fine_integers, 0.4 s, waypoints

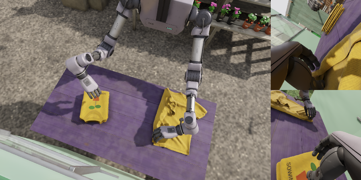R 577 -255 159, 3 6 -100, 50 86 7, 36, tips 15 21 124, 23 73 125, 5 72 125, -13 73 122, -34 74 110. L 689 197 28, 47 -35 -81, -15 87 -47, 34, tips 15 -22 124, 23 -71 125, 5 -71 125, -13 -70 122, -33 -70 109. Base. Camera 908 110 1138, -39 -13 -91, -33 94 1
57690,-25549,15904,8142,30235,1029,3620,1477,2112,12436,2279,7262,12527,500,7202,12486,-1306,7252,12158,-3365,7368,10961,68942,19694,2763,-3641,26088,-6016,3379,1543,-2226,12404,2264,-7105,12515,500,-7104,12516,-1279,-6963,12193,-3296,-7035,10918,0,0,0

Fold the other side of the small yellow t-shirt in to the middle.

57690,-25557,15903,8143,30235,1027,3622,1496,2142,12434,2242,7271,12524,500,7207,12483,-1343,7253,12155,-3398,7377,10962,68906,19832,3110,-3644,26090,-6011,3179,1547,-2366,12485,2302,-7073,12498,500,-7093,12514,-1267,-7031,12189,-3302,-7097,10895,-4,-15,-3
